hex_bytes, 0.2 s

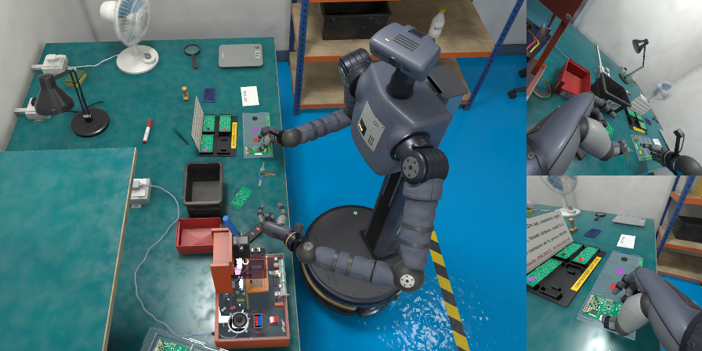R -21 1494 1257, -55 84 -2, -4 -1 100, 25, tips 15 19 124, 15 74 125, 6 43 74, -10 40 66, -21 39 59. L 21 1361 861, -5 13 99, 99 -11 7, 27, tips 15 -17 124, 15 -76 125, 6 -43 74, -10 -41 66, -21 -39 59. Base. Camera 1542, 0 81 59, 100 0 0

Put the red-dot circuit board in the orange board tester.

8307FD7B5800800800BD4800800800800800800800800800800800800800800800800800800800800800B84800800800800800800800800800800800800800800800800800800
